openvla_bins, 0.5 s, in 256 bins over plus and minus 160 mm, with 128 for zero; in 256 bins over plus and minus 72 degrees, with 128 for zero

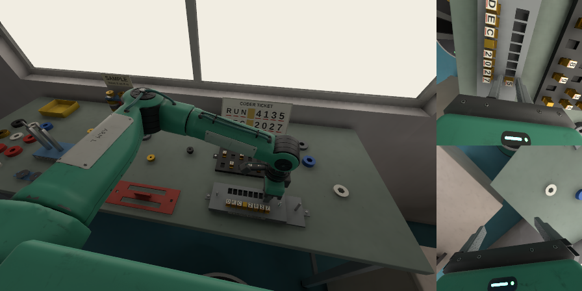R 601 93 379, 1 70 71, -70 -50 50, 110. L 162 163 578, -1 69 72, 18 -71 68, 30. Base. Camera 570, 0 -70 -72

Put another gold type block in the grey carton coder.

128 128 128 128 128 128 255 136 85 129 128 129 127 70 128 128 128
